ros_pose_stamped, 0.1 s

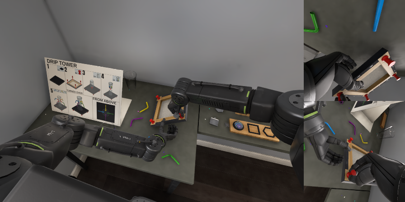R 522 14 137, 8 -54 -84, 37 80 -48, 3, tips 12 30 104, 20 47 106, 5 44 104, -9 36 47, -18 35 43. L 498 65 67, 99 10 -1, -5 58 81, 45, tips 13 -11 105, 18 -68 105, 3 -68 105, -10 -69 102, -23 -70 92. Base. Head 18 51. Camera 127 24 706, 59 19 -78, 31 -95 0
right_pose: {position: {x: 0.5220, y: 0.0137, z: 0.1369}, orientation: {x: 0.168, y: 0.944, z: -0.268, w: 0.089}}
right_gripper: {position: 0.0034}
right_thumb: {thumb_x: 0.0123, thumb_y: 0.0295, thumb_z: 0.1039}
right_index: {index_x: 0.0197, index_y: 0.0471, index_z: 0.1055}
right_middle: {middle_x: 0.0048, middle_y: 0.0439, middle_z: 0.1038}
right_ring: {ring_x: -0.0089, ring_y: 0.0360, ring_z: 0.0469}
right_little: {little_x: -0.0183, little_y: 0.0351, little_z: 0.0427}
left_pose: {position: {x: 0.4984, y: 0.0651, z: 0.0667}, orientation: {x: 0.290, y: 0.649, z: 0.351, w: 0.610}}
left_gripper: {position: 0.0449}
left_thumb: {thumb_x: 0.0127, thumb_y: -0.0105, thumb_z: 0.1045}
left_index: {index_x: 0.0176, index_y: -0.0679, index_z: 0.1052}
left_middle: {middle_x: 0.0034, middle_y: -0.0681, middle_z: 0.1052}
left_ring: {ring_x: -0.0104, ring_y: -0.0686, ring_z: 0.1022}
left_little: {little_x: -0.0233, little_y: -0.0703, little_z: 0.0918}
base: {forward: 0.0000, left: 0.0000, turn_left: 0.000}
head: {pan: 0.313, tilt: 0.894}

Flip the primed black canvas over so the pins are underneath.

right_pose: {position: {x: 0.5219, y: 0.0139, z: 0.1373}, orientation: {x: 0.169, y: 0.944, z: -0.269, w: 0.089}}
right_gripper: {position: 0.0000}
right_thumb: {thumb_x: 0.0142, thumb_y: 0.0423, thumb_z: 0.0997}
right_index: {index_x: 0.0179, index_y: 0.0386, index_z: 0.1023}
right_middle: {middle_x: 0.0046, middle_y: 0.0396, middle_z: 0.1017}
right_ring: {ring_x: -0.0091, ring_y: 0.0362, ring_z: 0.0466}
right_little: {little_x: -0.0180, little_y: 0.0352, little_z: 0.0428}
left_pose: {position: {x: 0.5146, y: 0.0673, z: 0.0669}, orientation: {x: 0.290, y: 0.649, z: 0.351, w: 0.609}}
left_gripper: {position: 0.0450}
left_thumb: {thumb_x: 0.0128, thumb_y: -0.0101, thumb_z: 0.1046}
left_middle: {middle_x: 0.0034, middle_y: -0.0677, middle_z: 0.1054}
left_ring: {ring_x: -0.0104, ring_y: -0.0684, ring_z: 0.1022}
left_little: {little_x: -0.0234, little_y: -0.0703, little_z: 0.0917}
base: {forward: 0.0000, left: -0.0001, turn_left: 0.000}
